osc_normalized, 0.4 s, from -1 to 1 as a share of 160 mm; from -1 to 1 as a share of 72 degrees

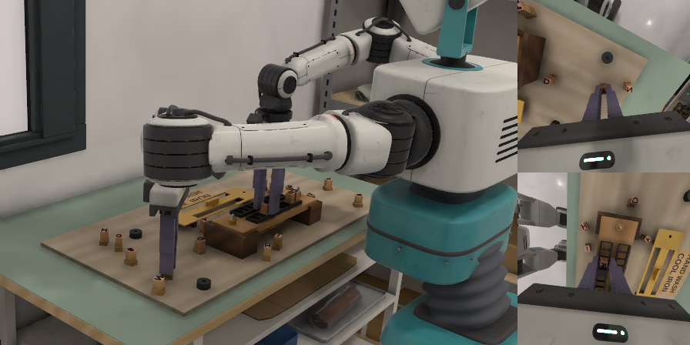R 392 65 86, 0 0 -100, 100 8 0, 27. L 391 333 36, 0 0 -100, -61 80 0, 12. Base. Camera -451 1110 615, 61 -73 -32, -75 -66 8

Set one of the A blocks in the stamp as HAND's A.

[0.010, -0.049, 0.148, 0.000, 0.000, -0.034, 0.58, 0.011, -0.077, 0.249, 0.000, -0.001, 0.071, 0.89, 0.000, 0.000, 0.000]
